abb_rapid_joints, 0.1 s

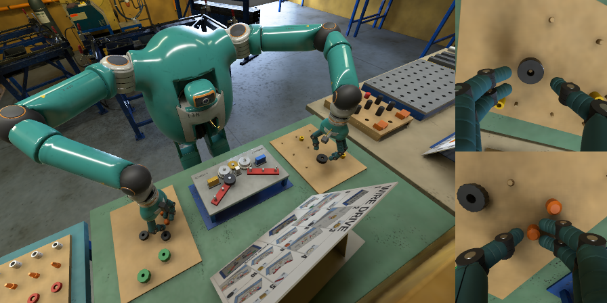R joints 88 72 -93 105 93 -68 -84, 444 -285 21, 0 0 -100, -69 72 0, 18, tips 0 -18 146, 12 17 147, -12 17 147. L joints 81 71 -78 91 -86 79 -125, 490 331 52, -1 1 -100, -95 -31 0, 46, tips 0 32 145, 12 -31 147, -12 -31 147. Torso joints 485. Base. Camera 809 -193 650, -62 26 -74, 46 89 -7
T_ROB_R: MoveAbsJ [87.9,72.3,-93.0,104.6,93.4,-67.7,-84.3], vmax, fine, tool0;
T_ROB_R: g_MoveTo 17.8;
T_ROB_R: Set_thumb [0.0,-17.8,145.7];
T_ROB_R: Set_index [11.5,17.4,146.9];
T_ROB_R: Set_middle [-11.5,16.9,146.9];
T_ROB_L: MoveAbsJ [81.1,71.3,-78.4,90.9,-85.7,78.8,-125.3], vmax, fine, tool0;
T_ROB_L: g_MoveTo 46.3;
T_ROB_L: Set_thumb [0.0,32.3,145.3];
T_ROB_L: Set_index [11.5,-31.1,146.6];
T_ROB_L: Set_middle [-11.5,-31.2,146.6];
Set_torso [485.1];
Set_base [0.0,0.0,0.0];

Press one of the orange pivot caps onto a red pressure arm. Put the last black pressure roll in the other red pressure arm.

T_ROB_R: g_MoveTo 7.7;
T_ROB_R: Set_thumb [0.0,-12.4,145.7];
T_ROB_R: Set_index [11.5,11.5,146.9];
T_ROB_R: Set_middle [-11.5,11.0,146.9];
T_ROB_L: MoveAbsJ [79.0,70.6,-78.9,90.9,-87.2,76.3,-124.9], vmax, fine, tool0;
T_ROB_L: g_MoveTo 49.1;
T_ROB_L: Set_thumb [0.0,33.9,145.3];
T_ROB_L: Set_index [11.5,-32.8,146.6];
T_ROB_L: Set_middle [-11.5,-32.5,146.1];
Set_base [0.1,0.0,0.0];
